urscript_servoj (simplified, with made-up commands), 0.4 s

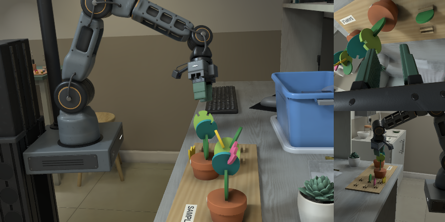R joints 2 15 104 -30 64 38, 489 -100 222, 1 -45 -89, 44 80 -40, 32. Torso joints 527. Base. Camera 424 -1204 498, -4 96 -28, 100 3 -5
servoj([0.0362, 0.2578, 1.8082, -0.5288, 1.1093, 0.6692])
rq_move(168)
set_torso([0.527])
set_base([0.000, 0.000, 0.0000])

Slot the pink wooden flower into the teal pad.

servoj([-0.0222, 0.3359, 1.8132, -0.5147, 1.0774, 1.1933])
